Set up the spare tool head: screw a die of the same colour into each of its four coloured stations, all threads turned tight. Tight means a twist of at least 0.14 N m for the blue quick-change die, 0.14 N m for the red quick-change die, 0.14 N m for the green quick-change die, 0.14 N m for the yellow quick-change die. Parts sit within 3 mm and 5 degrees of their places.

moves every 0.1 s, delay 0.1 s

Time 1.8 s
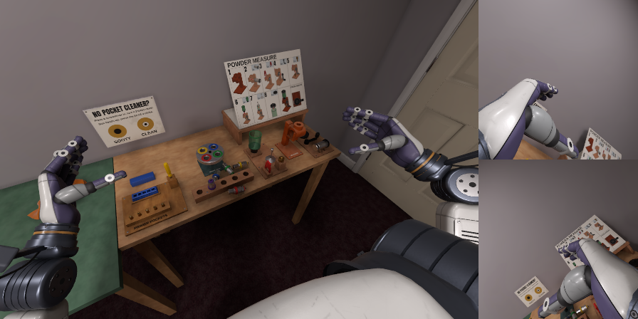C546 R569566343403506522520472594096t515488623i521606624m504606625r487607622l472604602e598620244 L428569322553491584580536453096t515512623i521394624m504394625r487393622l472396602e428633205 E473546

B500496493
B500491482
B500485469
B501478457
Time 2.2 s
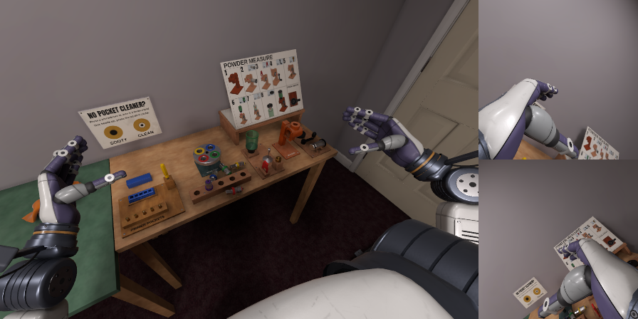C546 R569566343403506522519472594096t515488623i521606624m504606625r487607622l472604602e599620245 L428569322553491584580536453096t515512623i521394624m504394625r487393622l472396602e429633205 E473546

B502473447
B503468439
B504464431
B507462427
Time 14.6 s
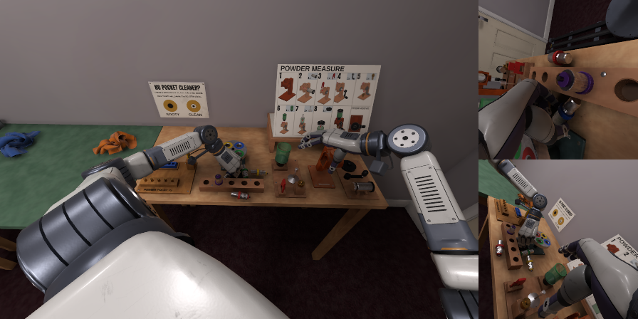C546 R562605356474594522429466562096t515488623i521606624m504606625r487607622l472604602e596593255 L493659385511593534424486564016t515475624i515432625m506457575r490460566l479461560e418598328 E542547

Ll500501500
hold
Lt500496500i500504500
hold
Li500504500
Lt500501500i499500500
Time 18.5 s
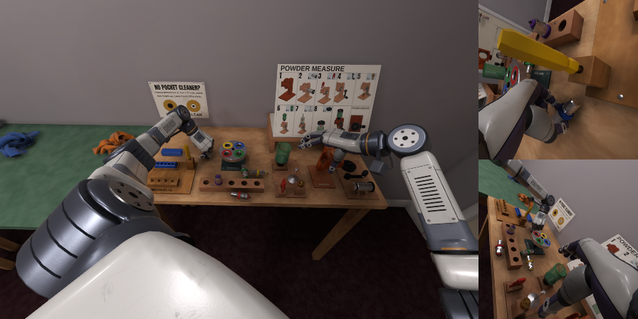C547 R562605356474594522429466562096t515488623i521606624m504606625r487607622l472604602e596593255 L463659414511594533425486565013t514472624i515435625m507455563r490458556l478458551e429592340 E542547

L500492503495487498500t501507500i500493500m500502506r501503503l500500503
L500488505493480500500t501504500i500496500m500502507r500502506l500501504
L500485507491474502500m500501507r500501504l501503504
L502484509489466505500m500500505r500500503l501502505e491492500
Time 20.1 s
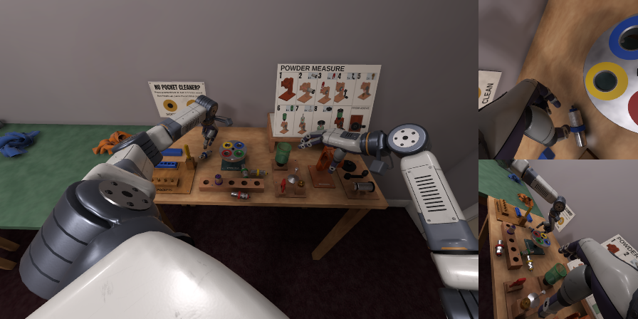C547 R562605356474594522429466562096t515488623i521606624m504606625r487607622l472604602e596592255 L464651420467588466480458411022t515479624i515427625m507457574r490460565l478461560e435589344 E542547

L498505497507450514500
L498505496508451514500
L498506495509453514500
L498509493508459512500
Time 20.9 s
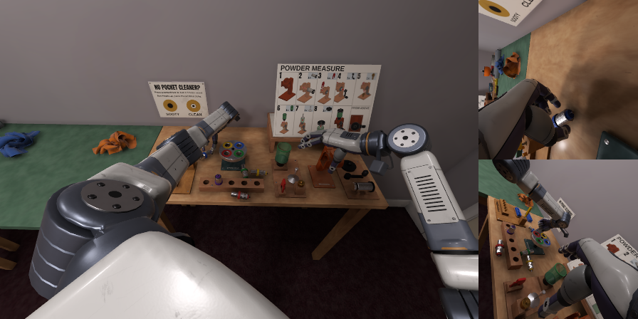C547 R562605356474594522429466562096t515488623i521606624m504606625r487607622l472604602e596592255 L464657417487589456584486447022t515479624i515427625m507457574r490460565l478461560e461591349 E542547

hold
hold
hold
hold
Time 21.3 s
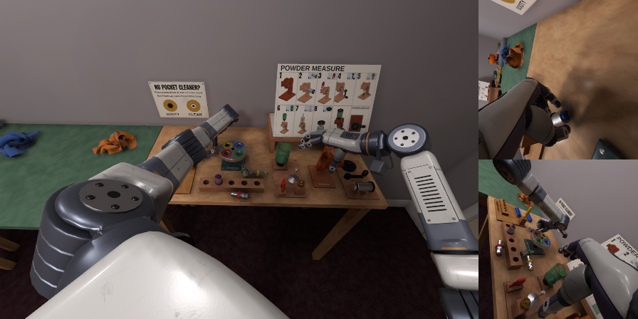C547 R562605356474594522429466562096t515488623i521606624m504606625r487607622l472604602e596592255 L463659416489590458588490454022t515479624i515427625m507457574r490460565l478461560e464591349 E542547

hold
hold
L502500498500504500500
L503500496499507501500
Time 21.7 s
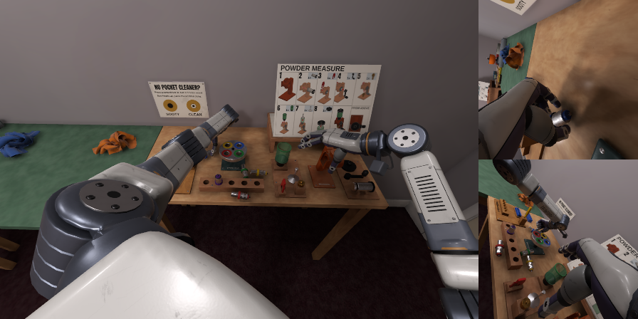C547 R562605356474594522429466562096t515488623i521606624m504606625r487607622l472604602e596592255 L463659416488590458588489453022t515479624i515427625m507457574r490460565l478461560e464591349 E542547

L503500497499507501500
L501500499
hold
hold
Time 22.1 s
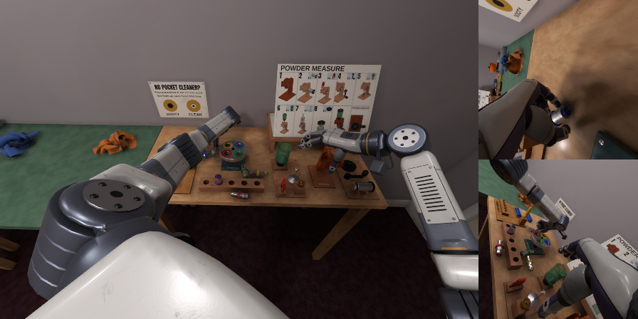C547 R562605356474594522429466562096t515488623i521606624m504606625r487607622l472604602e596592255 L464659416484589458584490447022t515479624i515427625m507457574r490460565l478461560e461593348 E542547

Lt500496500i500505500
hold
Li500505500
Lt500497500i500505500
Lt500497500i500505500
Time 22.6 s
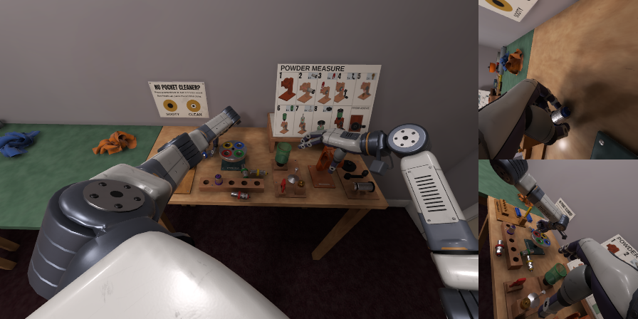C547 R562605356474594522429466562096t515488623i521606624m504606625r487607622l472604602e596592255 L464659416484589458584490447016t515476624i515432625m507457574r490460565l478461560e461593348 E542547

Lt500497500i500501500
Lt500497501i500499500
Lt500495499i501508498l501500499
Lt501488497i502516496m500500497r500499498l501500497
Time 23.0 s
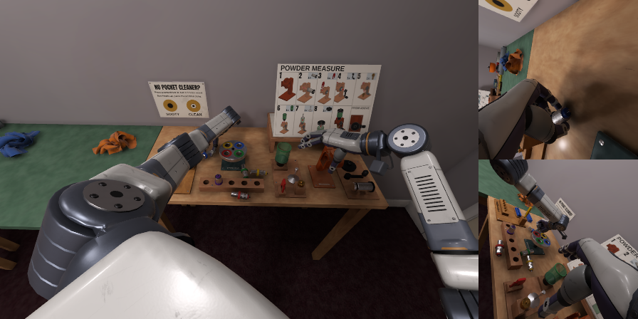C547 R562605356474594522429466562096t515488623i521606624m504606625r487607622l472604602e596592255 L464659416484589458584490447013t515473624i515433626m507457574r490460565l478461560e461593348 E542547

Lt501482494i503522493r500500497
L501497500501499499500m500500497
L502492501504498498500t501480494i503520493m500500497r500500497l500500497
L503483503509497497500m500500497r500500497
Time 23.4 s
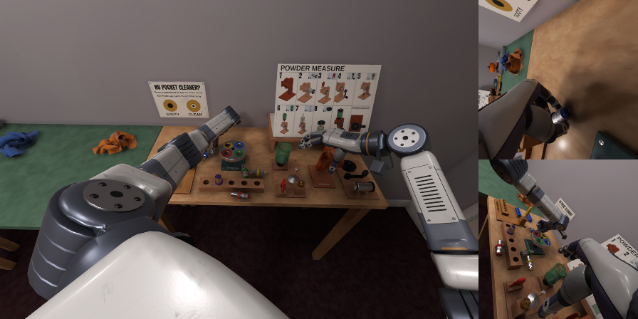C547 R562605356474594522429466562096t515488623i521606624m504606625r487607622l472604602e596592255 L464659415485590458584490447011t515472624i515437625m507457571r490460563l479461557e460593347 E542547

L504473503514495496500m500500497e469500496
L508462502520494494500m500500497r500500497l501499498
L513454500526493493500
L521449495533493491500m500500497r500499497l500499498
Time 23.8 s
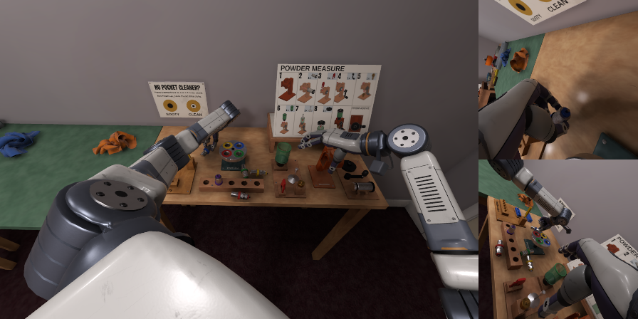C547 R562605356474594522429466562096t515488623i521606624m504606625r487607622l472604602e596593255 L466650417492596475587495451011t515472624i515437625m507457567r490460560l479460554e449594345 E542547

L529447491538493491500
L535452486541493489500
L540461484544494486500t502480494m500499498r500499499l500499499
L542476482545494482500e492521481
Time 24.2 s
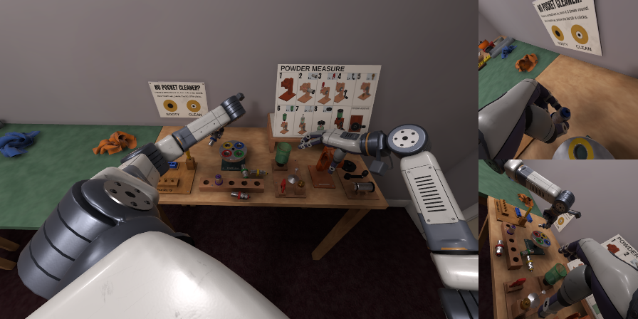C547 R562605356474594522429466562096t515488623i521606624m504606625r487607622l472604602e596593255 L477630416504597524591506460011t515472624i515437625m507457565r490459557l479459552e437597340 E542547

L541492483544495480500e499526478
L537504485540496480500m499499499r499499499
L532510487535498481500e513537468
L524510490527499485500e517537466
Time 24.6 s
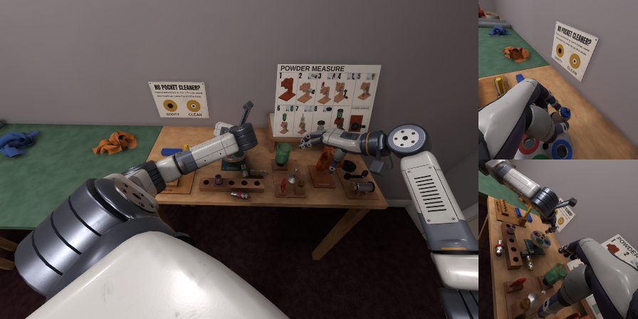C547 R562605356474594522429466562096t515488623i521606624m504606625r487607622l472604602e596592255 L493624412521563575595504470011t515472624i515437625m507455563r490459557l478459551e435607331 E542547

L516509492520499489500e516532469
L510505495513500494500e511520479
hold
hold
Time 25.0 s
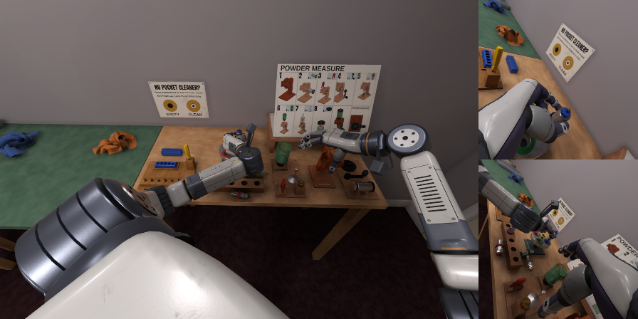C547 R562605356474594522429466562096t515488623i521606624m504606625r487607622l472604602e596592255 L501626409528535590596497471011t515472624i515437625m506455562r490458556l478458551e441619320 E542547

hold
hold
L500499500500500499500
L500501500499500498500
L499504500498500496500e504506493
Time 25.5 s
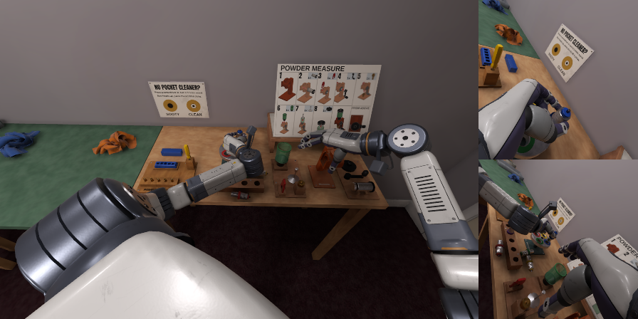C547 R562605356474594522429466562096t515488623i521606624m504606625r487607622l472604602e596592255 L501626409528533590596497471011t515472624i515437625m506455562r490458556l478458551e442619319 E542547

L499506500497500495500e505508489
L499506500498500496500e506508489
L499505500499500498500e505506491
L499505500e505506492
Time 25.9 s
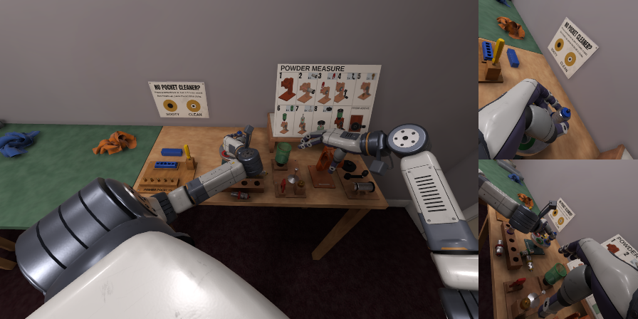C547 R562605356474594522429466562096t515488623i521606624m504606625r487607622l472604602e596592255 L501628409530534589595491471011t515472624i515437625m506455562r490458556l478458551e443622316 E542547

L500505500e506506492
L500506500e506506492
L500506500e506506492
L500505499e506506492
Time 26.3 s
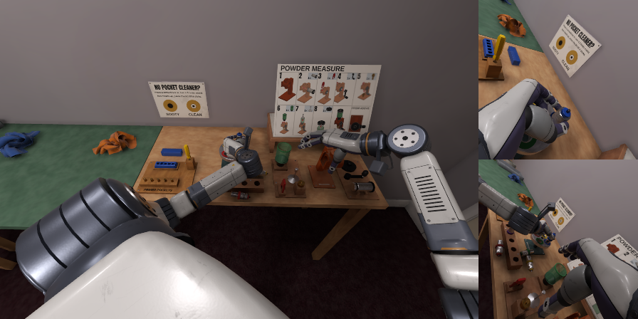C547 R562605356474594522429466562096t515488623i521606624m504606625r487607622l472604602e596593255 L501631410530534589595490471011t515472624i515437625m506455562r490458556l478458551e445624313 E542547

L500505499e506506492
L500505499e506505492
L500505500
L500505500
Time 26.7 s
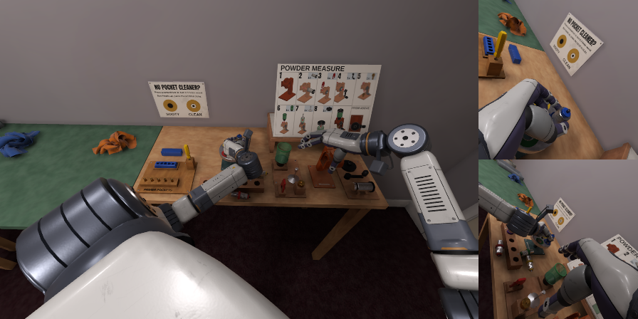C547 R562605356474594522429466562096t515488623i521606624m504606625r487607622l472604602e596592255 L501633409530534589595490471011t515472624i515437625m506455562r490458556l478458551e447626309 E542547

L500506500
L500505500
L500504499
hold
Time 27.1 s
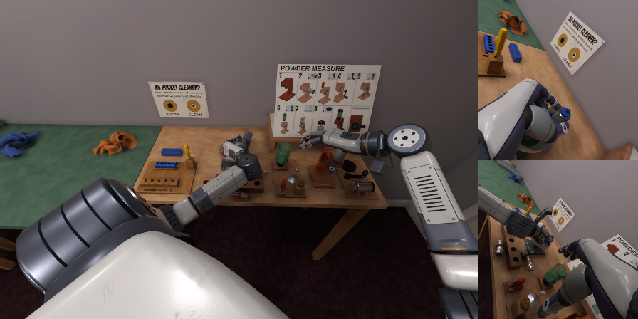C546 R562605356474594522429466562096t515488623i521606624m504606625r487607622l472604602e596593255 L501635410530534589595490471011t515472624i515437625m506455562r490458556l479459551e448627309 E542547

L500500500
hold
hold
hold
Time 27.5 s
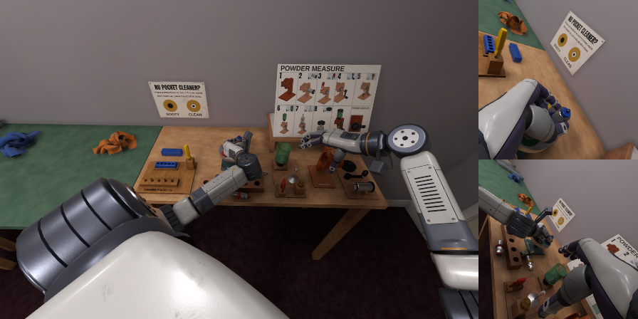C547 R562605356474594522429466562096t515488623i521606624m504606625r487607622l472604602e596593255 L501635410530535589595490471011t515472624i515437625m506455562r490458556l479459551e448627309 E542547

hold
hold
L500500500500500499500t502488497i502512497r500499500
L500500499499500500500t500498500i500502500r500499500
L500497497494497501500t500502500i500498500r500501500
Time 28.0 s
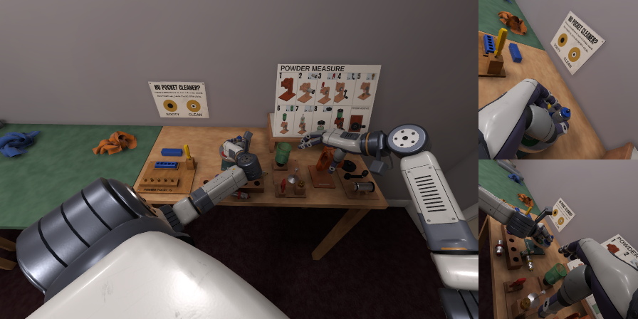C547 R562605356474594522429466562096t515488623i521606624m504606625r487607622l472604602e596593255 L501635410530535589595490471012t515472624i515436625m506455562r490458556l478459551e448627309 E542547

L501494494487493503500t500504500i500497500r500501500
L502490495474489504500t500505500i500496500
L503490497462487504500t500503500i500497500
L504490503454487502500t500501500i500497500m500500502r500501502l501502502e557476543
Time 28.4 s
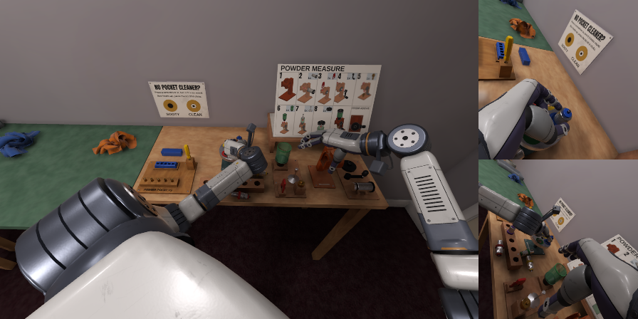C546 R562605356474594522429466562096t515488623i521606624m504606625r487607622l472604602e596593255 L501633408522551583598489481017t515476624i515433626m506455562r490459556l478458551e455627311 E542547

L503491508452487500500m500501506r500501506l501503503e562466545
L501492514456489497500r500500505l500502505e576463533
L499496515461492494500r500500504e582457522
L500501511467494493500m500502504l500500503e569453519
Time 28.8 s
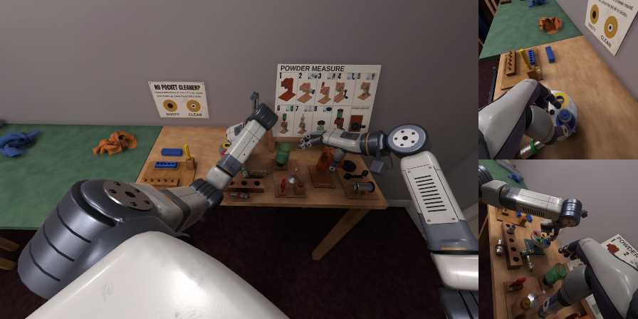C547 R562605356474594522429466562096t515488623i521606624m504606625r487607622l472604602e596592255 L501631409511590541599485507019t515477624i515430626m506456567r490460561l479461555e480616326 E542547

L501503505474495493500m500501504r500500502e545455519
L500504502483496495500m500501504r500500502l501500502e525468514
L499503501r500500502
L499501500498499500500m500500502r500500502l500500502
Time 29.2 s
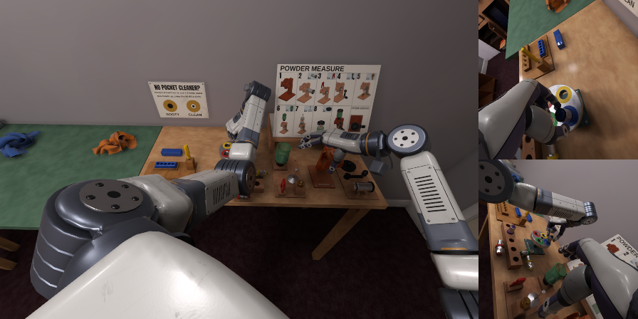C547 R562605356474594522429466562096t515488623i521606624m504606625r487607622l472604602e596593255 L501632410519598506596480520018t515477624i515429626m506457571r490460564l479461558e500599333 E542547

L499500500m500499502r500500502
Ll500500501
Lt500495500i500507499
L500500501500501500500
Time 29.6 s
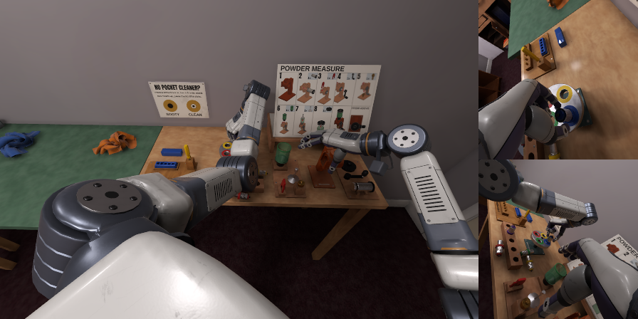C546 R562605356474594522429466562096t515488623i521606624m504606625r487607622l472604602e596593255 L501632410519598504596480521019t515477624i515429626m506457574r490460566l478461559e501598334 E542547

Li500507500
L500500500500502500500t500499500i499500500
L500500500500504500500t501495499i501506499r500500499l500500499
L500501500500518500500t501488497i502512496m500500497r500500497l501500498
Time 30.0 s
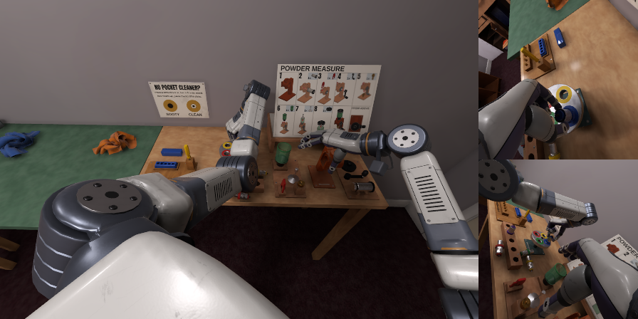C547 R562605356474594522429466562096t515488623i521606624m504606625r487607622l472604602e596593255 L501632411519598504596480520013t515473624i515434626m506457574r490460566l479461560e501598334 E542547

L500500501500534500500t502483495i503517494l501500497
L500500502500548500500t501484495m500500497r500500497
L501500502500555499500t500483495i502517495m500500497r500500497l501499497
L501500502500558499500m500500497r500500497
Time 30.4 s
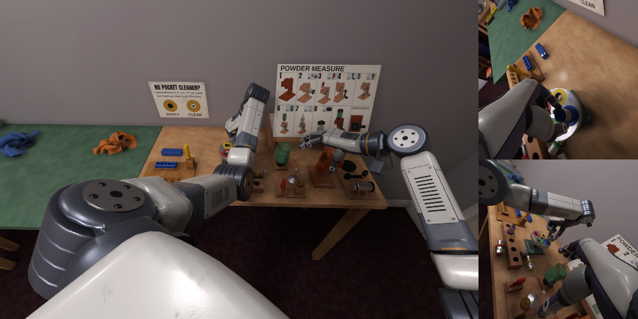C547 R562605356474594522429466562096t515488623i521606624m504606625r487607622l472604602e596593255 L501633411519598496596480481010t516471624i515435625m506457571r490460563l479461557e497605330 E542547

L502500502500559500500i503517495m500500497r500500497l500500498
L502500501500558500500t500484495m500500497r500500497l500500498
L502500501500558500500e467514497
L503500500500558499500m500500497r500499497l500499498
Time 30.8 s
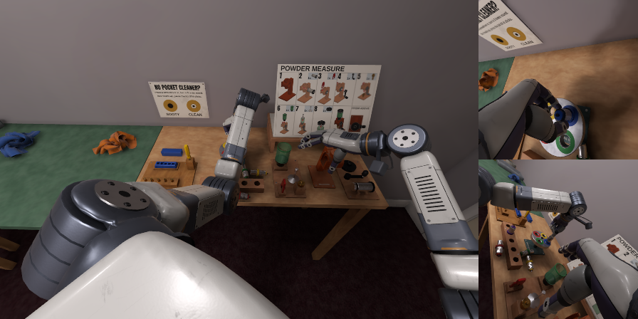C547 R562605356474594522429466562096t515488623i521606624m504606625r487607622l472604602e596593255 L501633411511598483554480418010t515471624i515435625m506457568r490460560l479461554e487614326 E542547

L503500500500559499500
L503500499500558499500
L503500498500559500500m500499498r499499499l500499499
L503500498500559500500
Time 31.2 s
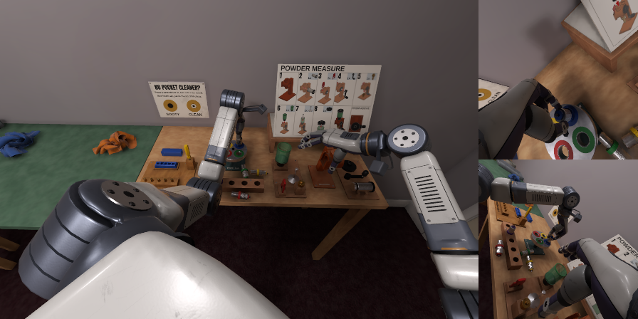C547 R562605356474594522429466562096t515488623i521606624m504606625r487607622l472604602e596593255 L502633411495598481479480404010t515471624i515435625m506456565r490459557l479460552e475616328 E542547

L502500498499559500500
L502500497499558499500m500499499r500498499l500499499
L502500497499558499500
L501500497499558500500
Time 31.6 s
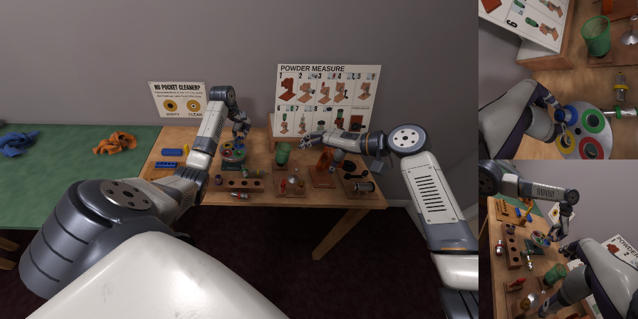C547 R562605356474594522429466562096t515488623i521606624m504606625r487607622l472604602e596593255 L502633411482598490417480449011t514471624i515435625m506455563r490458556l478459551e466610334 E542547

L501500497499558500500
L500500497500558500500e507470522
L500500497500558500500t503484495
L499500497500558500500
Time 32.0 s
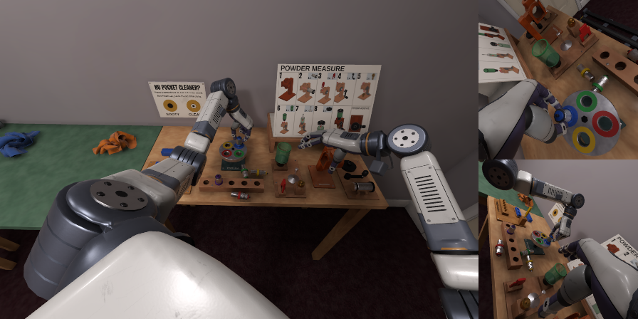C547 R562605356474594522429466562096t515488623i521606624m504606625r487607622l472604602e596593255 L502633411480598505405480524011t514472624i515436625m506455563r490457556l478458551e465599344 E542547

L498500497500557500500
L498500498500556500500
L498500499500555500500e513473512
L498499499500550500500e507477510
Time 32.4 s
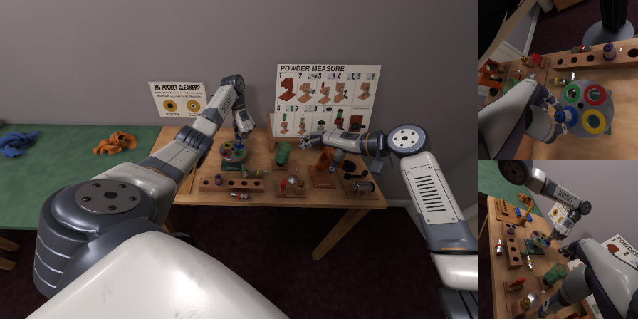C547 R562605356474594522429466562096t515488623i521606624m504606625r487607622l472604602e596593255 L502633410490598517450480584012t515472624i515437625m506455562r490457556l478458551e470587350 E542547

L497499500500544500500e501480508
L498500500500530500500
L499500500500514500500
hold
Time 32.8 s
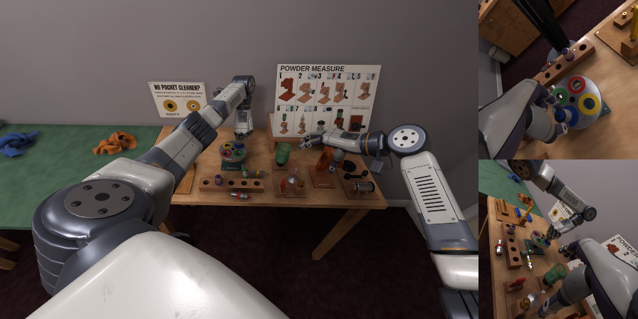C547 R562605356474594522429466562096t515488623i521606624m504606625r487607622l472604602e596593255 L502633410501598520506480598012t516472624i515436625m506455562r490457556l478458551e472580353 E542547

hold
Lt501485496i502513496
L500499500500496500500t501494499i501506499
L500499500500481500500t500501500i500499500
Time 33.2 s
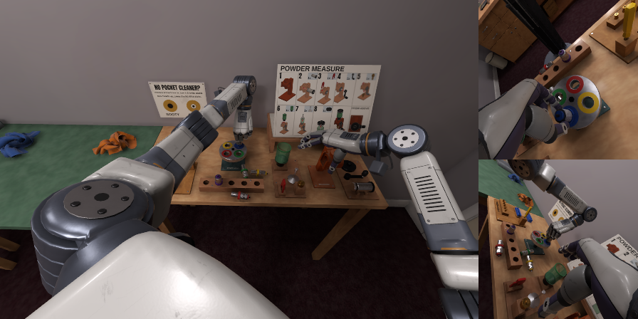C547 R562605356474594522429466562096t515488623i521606624m504606625r487607622l472604602e596593255 L502633410502598520508480598012t515472624i515436625m506455562r490457556l478458551e472580353 E542547

L501498500501465500500t500503500i500497500
L501498501501452500500
L502499501500445500500e475517495
L502500501500442500500t500499500
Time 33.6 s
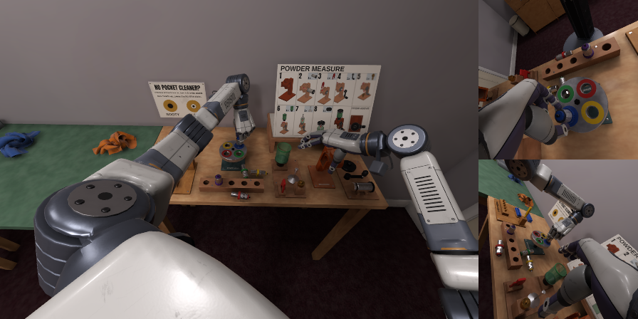C547 R562605356474594522429466562096t515488623i521606624m504606625r487607622l472604602e596593255 L502632410492598519461480590016t515475624i515433625m506455562r490457556l478458551e469582353 E542547

L501500501500442500500
L501500502500441499500i500499500m500500501
L501500502500441499500m500501503r500501502l500501501
L500500502500441500500r500502502l500501502
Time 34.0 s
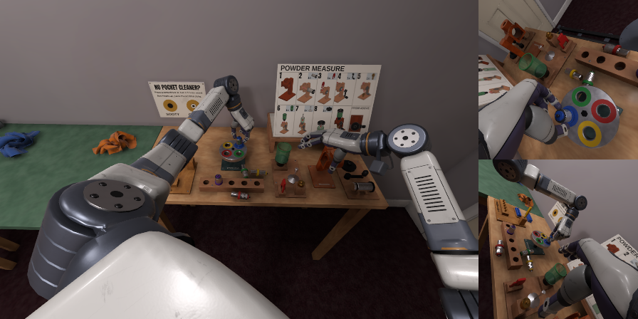C547 R562605356474594522429466562096t515488623i521606624m504606625r487607622l472604602e596592255 L502632411481598507408480534016t515475624i515433625m506455563r490457556l478458551e457591348 E542547

L500500501500441500500m500501503r500502502l501502502
L500500501500442499500m500501504r500501504l501502503
L500500501500442499500m500501505r500501504
L500500502500442500500m500501503r500500504e500520484
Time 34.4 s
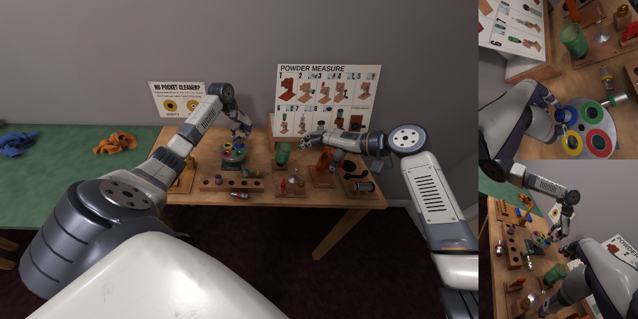C547 R562605356474594522429466562096t515488623i521606624m504606625r487607622l472604602e596592255 L502632411482598491412480458015t515474624i515432625m506457567r490459559l478461554e449601341 E542547

L499500502500442500500m500500502r500500502l500500502
L499500501500441500500m500499502r500500502
L498500501500441500500m500500502r500500502
L499501500500441500500m500500502r500500502l501500502
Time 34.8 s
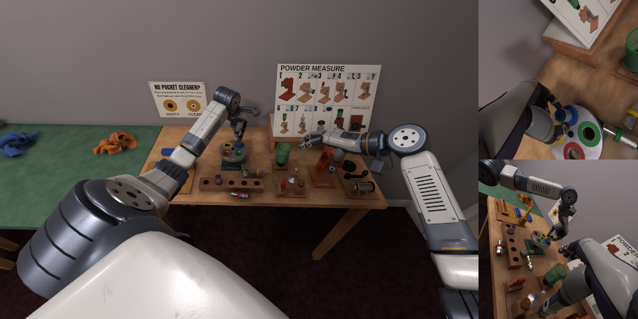C547 R562605356474594522429466562096t515488623i521606624m504606625r487607622l472604602e596592255 L502632411494598481468480407015t515474624i516432625m507457571r490459563l478461556e450608336 E542547

L499500500500441500500m500500502r500500502
L499501499499442500500m500500502
L499501499499442501500r500501501l500500502
L499501498499442501500m500500502r500501501
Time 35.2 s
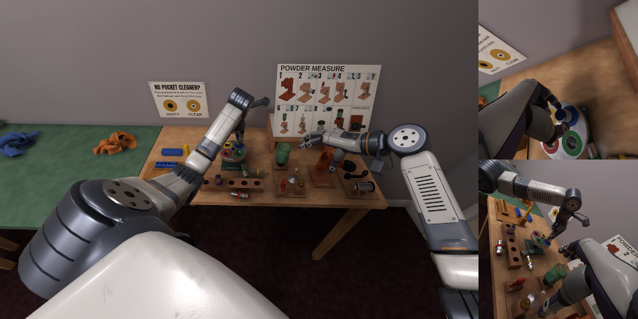C546 R562605356474594522429466562096t515488623i521606624m504606625r487607622l472604602e596592255 L501632411510598483545480413015t515474624i516432625m507457573r490459565l479461558e461611334 E542547

L500500498499442501500
L500500499499445500500l500500501e551487501
L500500499499449500500e564484495
L501502497499454501500e565480493
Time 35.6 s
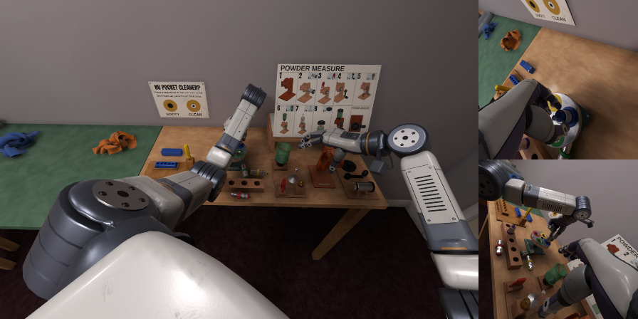C547 R562605356474594522429466562096t515488623i521606624m504606625r487607622l472604602e596593255 L501632411520598495593479469016t515475624i516432625m507457574r490460566l479461559e478608335 E542547

L502503495498457501500t500499500e554473498
L503502496499467501500e535476502
L502501498499482501500e517485502
hold
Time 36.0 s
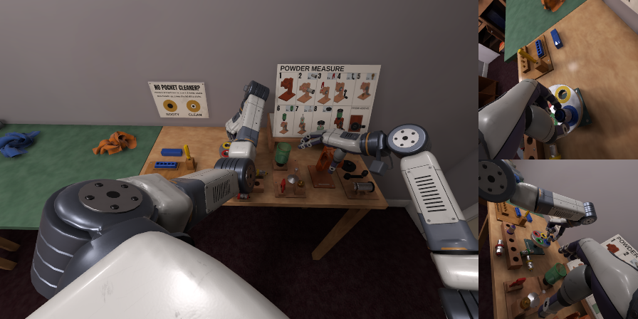C547 R562605356474594522429466562096t515488623i521606624m504606625r487607622l472604602e596592255 L501633410520598505596480519016t515475624i516432625m507457574r490460566l479461560e499600334 E542547

hold
hold
L501500500500501500500t500495500i499505500
L500500501500502500500
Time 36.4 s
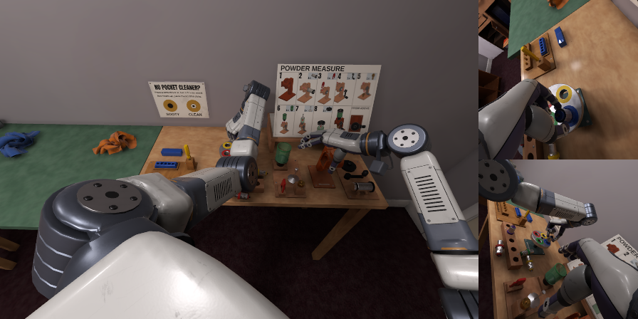C547 R562605356474594522429466562096t515488623i521606624m504606625r487607622l472604602e596592255 L501633410519598504596480521015t515475624i515432625m507457574r490460566l479461560e500598334 E542547

L500500501t500495500i500505500
L500500500500504500500t501496499i501504499
L500500501500518500500t502490497i502511497m500500498r500499498l500500498
L500500502500535500500t502484495i503517495m500500497r500500497l501500497
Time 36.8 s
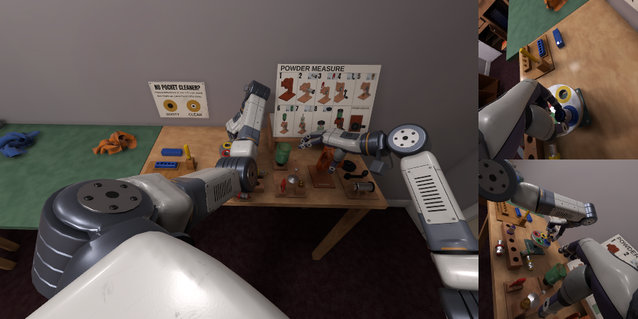C546 R562605356474594522429466562096t515488623i521606624m504606625r487607622l472604602e596592255 L501633410519598503597480516012t515472625i515434626m507457574r490460566l479461560e500599334 E542547

L500500502500548500500t501483495i503517494m500500497
L501500502500555500500t501483495i503518494m500500497r500500497l501499497
L501500503500558500500m500500497r500500497
L502500502500558499500m500500497l500500498
